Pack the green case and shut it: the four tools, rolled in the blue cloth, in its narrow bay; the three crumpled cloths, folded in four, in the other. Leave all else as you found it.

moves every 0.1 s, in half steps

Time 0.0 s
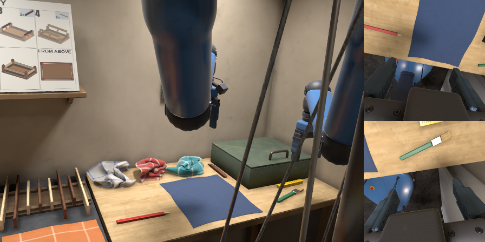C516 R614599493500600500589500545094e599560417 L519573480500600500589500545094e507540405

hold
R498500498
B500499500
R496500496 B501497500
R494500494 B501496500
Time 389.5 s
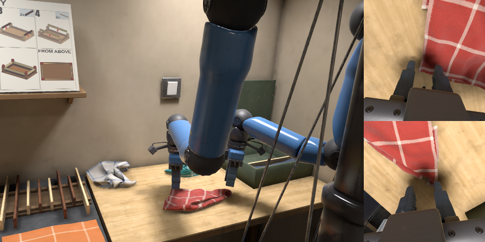C516 R550627495490599494505506600033e619578450 L503636502502600500495500400033e520574424

L501526498498500506500
L500520500
L500514500
L501508498500500500495
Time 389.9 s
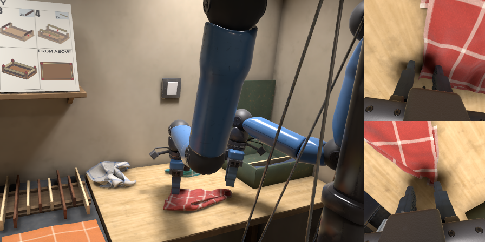C516 R550627495490599494505506600033e619578450 L503641502499600499495499400033e520574425

L500504496
L500504496498500499490
L500504494
R500500500 L499504491500500500489
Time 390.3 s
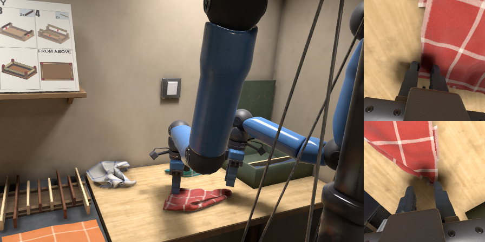C516 R550627495490599494505506600033e619578450 L503641501499600498495498400023e520574425

L499504491500500500500
L499504493498500499491
L499504491
L500504489498500499495
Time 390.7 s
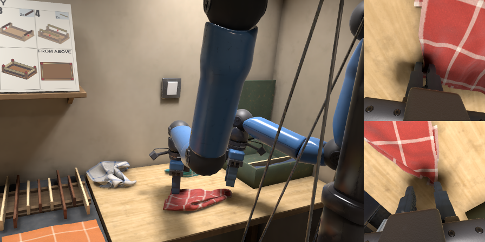C516 R551627495490599494505506600033e619578450 L503641500499600498494498400010e520574424

L501504487498500499495
L500504489
hold
L499504497
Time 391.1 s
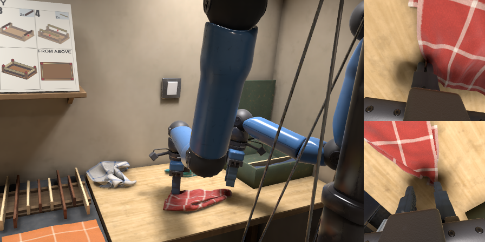C516 R551627495490599494505506600033e619578450 L503641498500600497494497400002e520575422

L499504497
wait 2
L494498498502498494500
L488490497506496490500
L484484498512496486500
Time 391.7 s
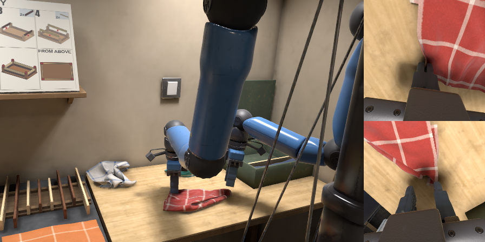C516 R550628495490599494505506600033e619578450 L502640498505600501496501400002e520575421

L480480496514494482500
L475482497510494485500
L474486496504494489500
L472490495503496493500
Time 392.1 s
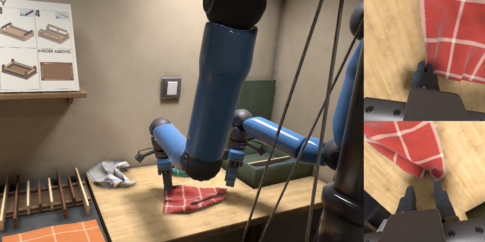C516 R550627495490599494505506600033e619578450 L496636497516598508501508400002e517575419

L469490496502496494500
L468490494502494494500
L468492494503494493500
L472496495502496494500
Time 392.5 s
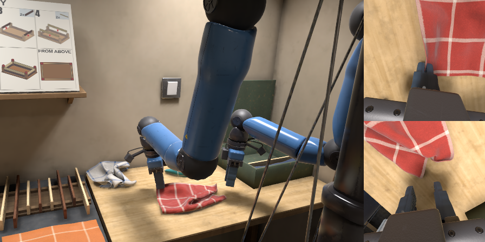C516 R550627495490599494505506600033e619578450 L489635496520597511506510401002e515575419

L480498496501498496500
L491500496
L496500499
hold
hold
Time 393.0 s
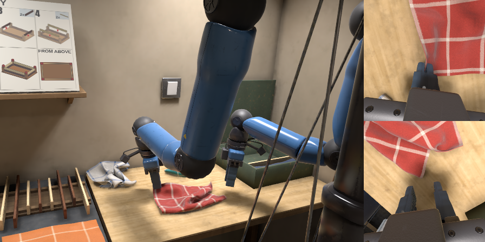C516 R550627495490599494505506600033e619578450 L487635496521597511506510401002e514575419

R493502508502496501500
R485504516502490501500
R478504523500488500500
R470506531502486501503
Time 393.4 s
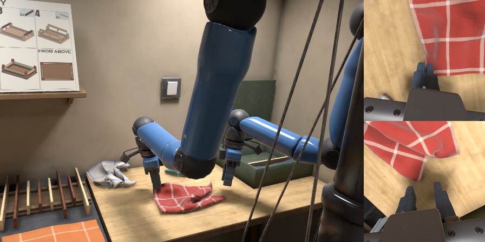C516 R547628499490599494499506600033e615577453 L487634495521597511506510401002e514575419

R470506533502484501500
R470506531502482501500
R470506531502484501500
R472506532502486501500
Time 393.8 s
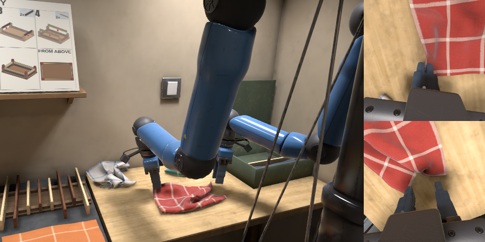C516 R541630506491599494486504599036e608576459 L487635496521597511506510401002e514575419

R476504527502486501500
R482502519502490501500
R492502510
hold
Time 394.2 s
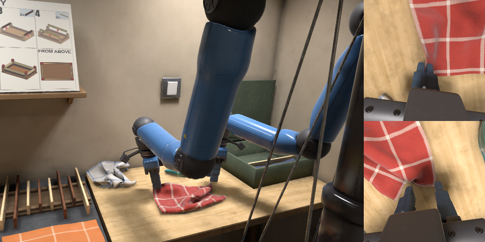C516 R537631510491599495479503598036e603575463 L487635496521597511506510401002e514575419

R501500498
hold
hold
hold
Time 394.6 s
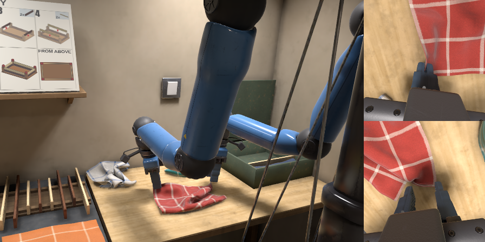C516 R537631510491599495479503598036e604575462 L487635496521597511506510401002e514575419

R491500501501498498500
R481504503501496496497
R474508507502494494500
R474510507503494493500
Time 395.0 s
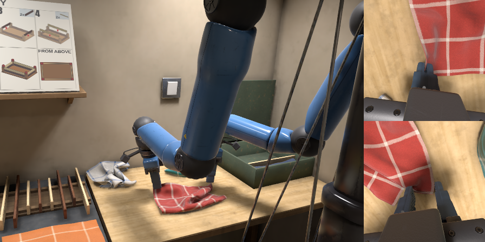C516 R532632511495600496476503597035e600573465 L487634496521597511506510401002e514575419

R478514506506494491500
R485518505506494491500
R495522502502496494500
R502524501501498498500
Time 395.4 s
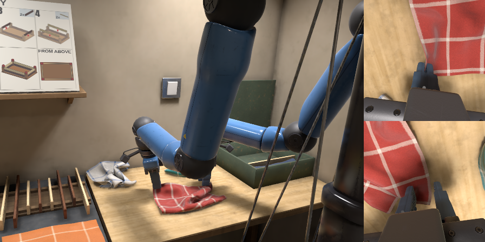C516 R530637512500600498472502596033e595572467 L487635496521597511506510401002e514575419

R507522503
R514518503
R517512505
R517506505
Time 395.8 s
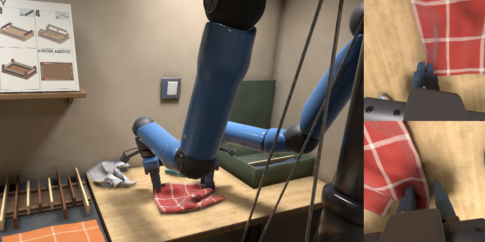C516 R533640513500600498472502596033e596572467 L487635496521597511506510401002e514575419

R516504504
R514506503500500500496
R509504499
R504502495500500500491
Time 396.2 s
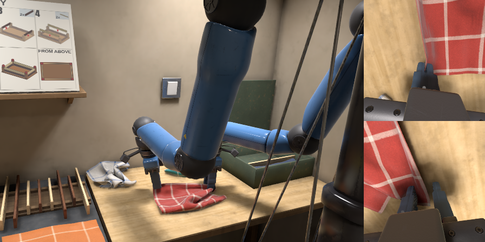C516 R535641513500600498472502596025e598573466 L487635495521597511506510401002e514575419

R502502494
R502502494498500499495
R502502494
R500502494498500499490
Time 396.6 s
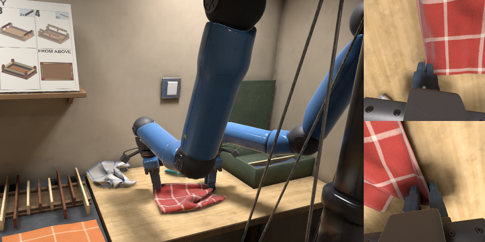C516 R535641512500600497472503596013e598573466 L487635496521597511506510401002e514575419

R502502490
R504502489498500499495
R504502489498500499495
hold
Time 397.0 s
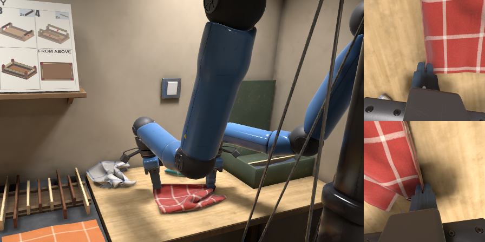C516 R536641510500600496472504596002e599573465 L487635495521597511506510401002e514575419

R501502496
hold
R501502498
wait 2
R502488501501498503500 L500490500500498500500
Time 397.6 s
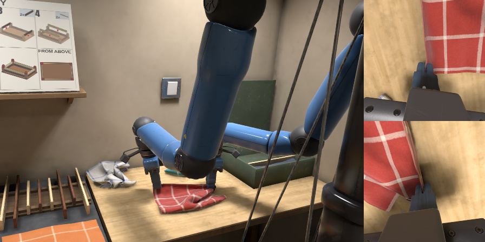C516 R536641510500600497472503596002e599573464 L487634495521597511506510401002e514575419

R501470503503498508500 L501478498502494501500
R501454503505498515500 L501466496503492503500
R501444503506496517500 L501458496503492503500
R502440505506496517500 L501454498503492503500
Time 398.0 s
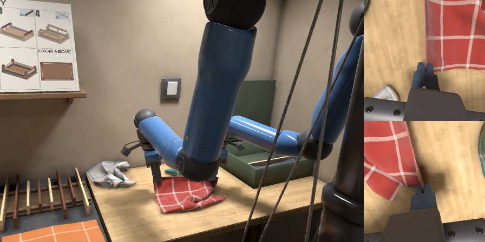C516 R536630511489599500470496595002e604575461 L487626495518597514512512401002e515575417

R500440504506496517500 L501454498503490503500
R500440506509496514500 L500452500506488502500
R501440509513496512500 L499452502510486502500
R501442509515496510500 L499450504512484503500
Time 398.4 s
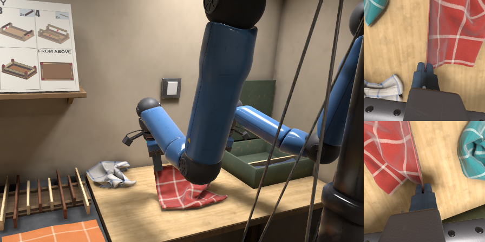C516 R536617512478597508468485593002e609576458 L487616495514597522521518404002e516576415

R500442511517496507500 L499446504514482503500
R499440514517496507500 L500444506516482504500
R495440517517496507500 L500446506516482504500
R494442519517496507500 L500446506514482501500
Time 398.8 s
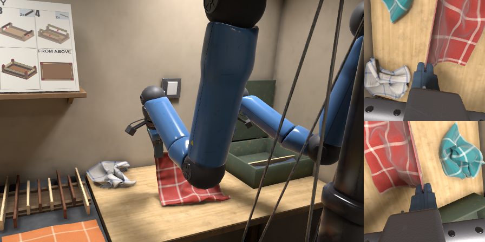C516 R535603516472594520466471590002e610576457 L487603496508594534534530411002e518577411

R494442519517496507500 L498444506514482501500
R494442519515496506500 L498444506516486504500
R493442519515496506500 L497444507515490506500
R490442520515498506500 L494444509513492505500
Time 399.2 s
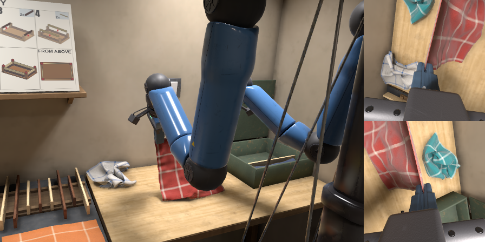C516 R534590520467590530465459584002e608576458 L486590498501589546541541419002e519577410

R489442522513498505500 L493442512513492505500
R488442523510496506500 L491442516513494505500
R490444524512496507500 L491444518510496506500
R492454520511498504500 L491454516509496506500
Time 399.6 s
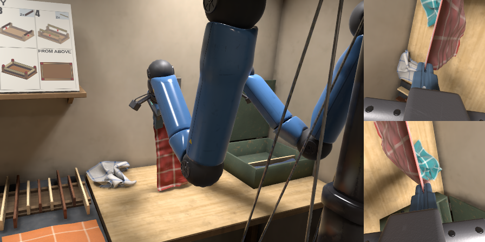C516 R531578525462585537465450579002e604575462 L485578502495585553543550425002e518576413

R494466515507500503500 L493466512507496503500
R497482507 L495480507506498502500
R499492502502500501500
R500498500
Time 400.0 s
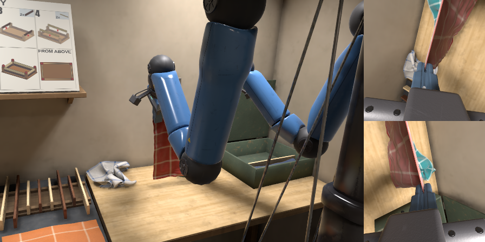C516 R531574526461584539466448578002e602574464 L484574503493583556543553427002e517576415

hold
hold
hold
hold
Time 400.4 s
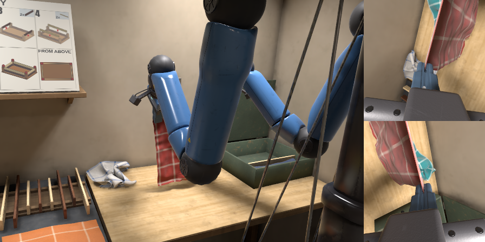C516 R531574526461584539466448578002e602574464 L484575503493583556543553427002e517576415

hold
R503512499 L499512497498500499500
R503528497498500499500 L500528496
R505540493496500499500 L502540490496500499500
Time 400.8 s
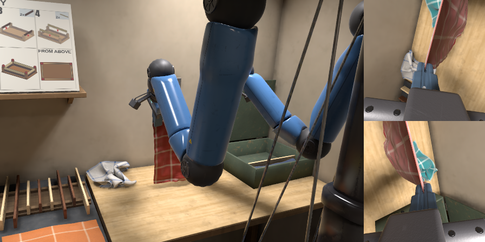C516 R531579526462584538465449579002e603575462 L484579502494583555543552426002e518576413

R509548488494498498500 L503546486494500498500
R512548481495498496500 L507546481494500498500
R514544475495500496500 L510544474494500498500
R518542471494500498500 L515542467494500498500
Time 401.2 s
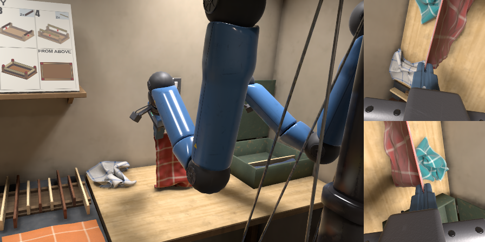C516 R533589522463586534463453580002e608576458 L486589498496586551544547424002e521577407

R520540465494500498500 L517540464496500499500
R521538463494500498500 L517538462496500499500
R521538463497500497500 L517536462494500498500
R519538462495500496500 L517536462494500498500
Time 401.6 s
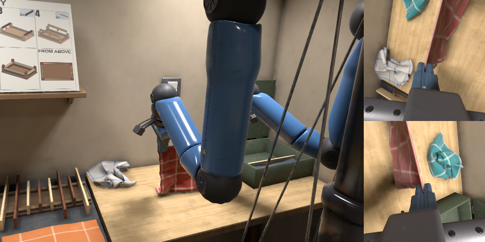C516 R537598514465588531462456582002e616577452 L490598490498588548545544422002e526578398

R521536463494500498500 L517536464494500498500
R522536461494500498500 L517536462494500498500
R522534461495500496500 L518534460494500498500
R522534461495500496500 L518534460494500498500
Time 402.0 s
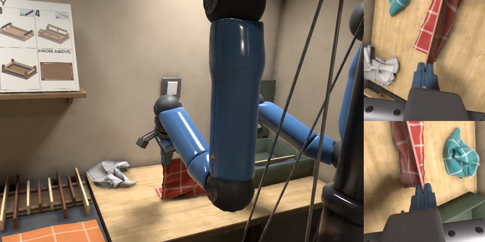C516 R542605505467590528461460583002e623578447 L495605481500589545546540420002e531577389

R520534461494498498500 L518534460494502498500
R523534460494498498500 L518534460494502498500
R522534461494500498500 L518534460494500498500
R522534461495500496500 L518534460494500498500
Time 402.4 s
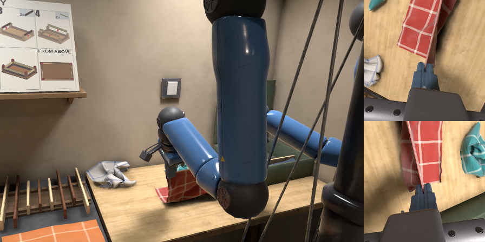C516 R546613497468592524460464584002e630577442 L499613473502591541546536419002e535575381

R522534461493500495500 L518534460494500498500
R523534460493500497500 L518534460494500498500
R523534460493500497500 L518534460492500499500
R522534461493500495500 L518534460492500499500
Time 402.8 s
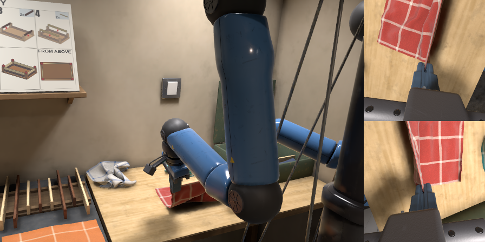C516 R550620488470594519459469586002e637576439 L503621464504593537546531417002e539573374

R523534460493500495500 L520532461493502497500
R523534460493498495500 L519532458493502497500
R523532460491498494500 L518530460493500497500
R520524465491500496500 L516524465493500497500
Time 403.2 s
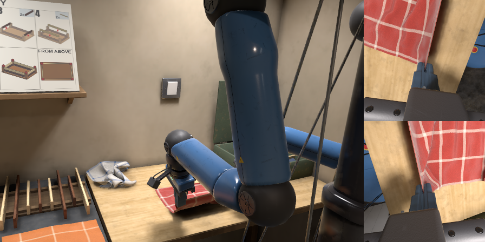C516 R555627479473595514458476587002e642575438 L508628455507595532546525415002e543571368

R517518474493500497500 L513518473493500497500
R510510487 L506510485
R504504495
hold
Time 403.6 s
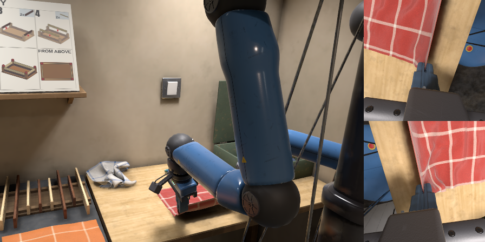C516 R556629477474596512457478588002e644574437 L509630453508595529547523414002e544570366

hold
R500492504499500497500 L494490509498502499500
R498484510497502497500 L490482520496504499500
R494476519496504494500 L486476531496504499500
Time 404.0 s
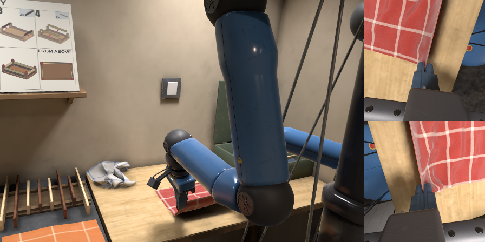C516 R556627478475596510458480588002e643575438 L508627456509596528545521413002e542571369

R490472526496506494500 L481472538494506498500
R487474532496506494500 L478472543493506497500
R487474533496504494500 L480474544493506497500
R485476537494504493500 L480474544493506497500
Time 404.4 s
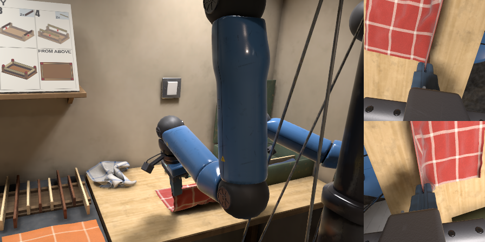C516 R552621485480598508460484590002e634577441 L504622465513597522542515410002e535575381

R484478539490504492500 L480476544491506496500
R483482543490504494500 L480482546489506496500
R481488546489502496500 L479486548489504496500
R483498549485500494500 L479494548487502495500
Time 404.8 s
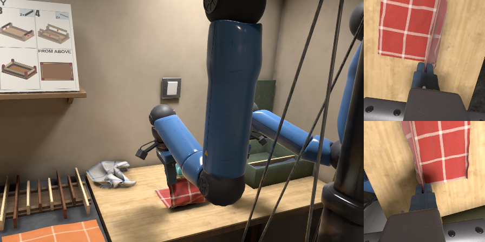C516 R548618495484599500462494592002e622578447 L499618475517598514539507408002e527578396

R483504547484500491500 L480504546483502493500
R482510545484500491500 L480510546481502493500
R483516543483498493500 L480514544483502493500
R486524540483498493500 L484522541483502493500
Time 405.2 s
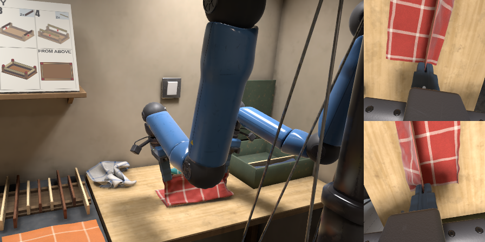C516 R544621505490598486461509592002e610576458 L495621484523597501538492408002e519577412

R488530536486500492500 L485530537483502495500
R487536532486500492500 L485534533484502496500
R489540528485498494500 L486536529487502495500
R490544526487498495500 L488540525487502495500
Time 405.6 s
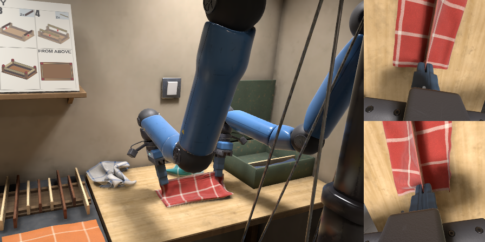C516 R542629512495597475461521589002e601573468 L492630491527596489535480409002e513573425

R492544520489500496500 L489544522489502496500
R494538515493500497500 L491538516491502496500
R496530509494500498500 L494528510492500499500
R499516502 L498514506
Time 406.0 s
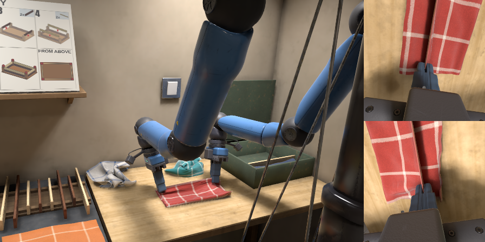C516 R540637515497595468461528588002e596570475 L491638495529594482534472410002e508569434

R503506499
hold
hold
R497500507 L496498505
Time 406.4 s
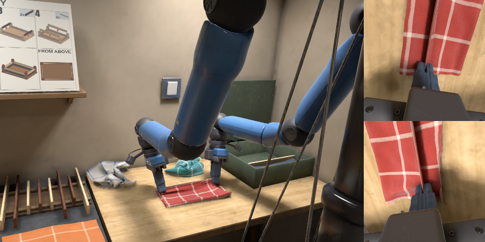C516 R540637515497595469461528588002e596570475 L491638495529594482534472410002e508569434

R494502515501500498522 L494498510500500500522
R496500511
hold
L500498500
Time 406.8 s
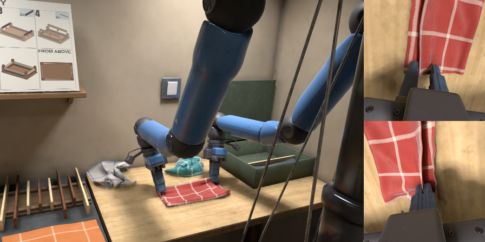C516 R539637517498595469462528588005e594568477 L490638496529594482534472410024e508568435

hold
hold
R499498502 L499498502
R496490509 L495488507
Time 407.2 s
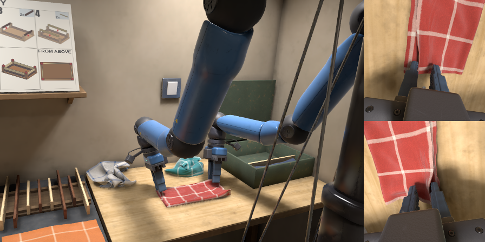C516 R539637517498595469462528588024e594568477 L490637496529594482534472410024e508568436

R496476516 L491476512
R499460519 L487462512
R502454516 L486454507
R502468505503506499500 L488464502501494503500
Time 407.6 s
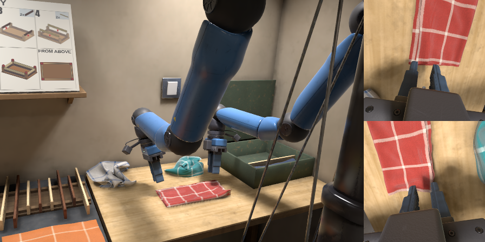C516 R539629521497595469462527588024e593567479 L487629498529594483535473410024e506567437

R502486494503516497505 L489480496504486506503
R503494486504524495500 L489486489506478507500
R503492486507530494508 L488484487507472509505
R505492487509532495500 L486482488507470509500
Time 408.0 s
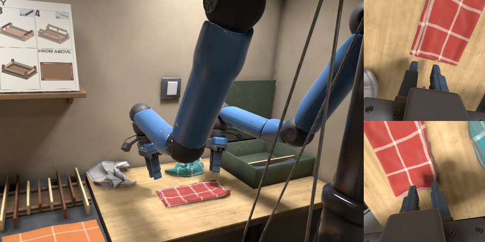C516 R540627518496597475482524595024e596570475 L485625496525597492553480417029e508570431

R505492487509532495511 L482482491507468509507
R503494486509532495500 L481484493506468511500
R503496486509532495514 L484486491506470511500
R504496489507532494500 L483488493506470511500
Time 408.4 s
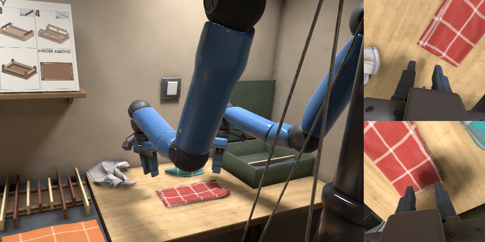C516 R541626515494598482507518598038e600572470 L481622494518598503572489432031e510573425

R504496491507530494505 L481490493506470511504
R501498492509530495500 L481492493507470509500
R502500490509532495500 L483492495508468507500
R502500490504534495500 L483494495507468505500
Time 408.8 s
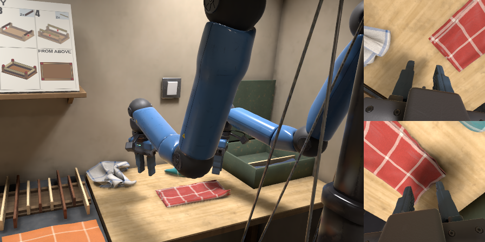C516 R541625513495599490532512594040e602574466 L477620493509599512587497451035e512574420

R502500490501534496504 L482494497507468503503
R501502492501532496500 L481496499507468503500
R501502492501532496500 L481494499506468502500
R501502492503532499500 L480494501506468502500
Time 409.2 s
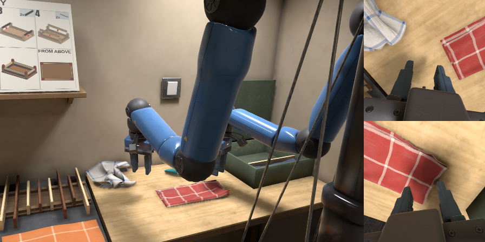C516 R542626511495600492555509583044e604575464 L472619493504598518597501475038e513575417

R501502492503534499504 L480496501507468503503
R501504492501534496500 L480496501507468503500
R500506494501532496500 L480496503507468503500
R500508494501532498500 L479496504507468503500
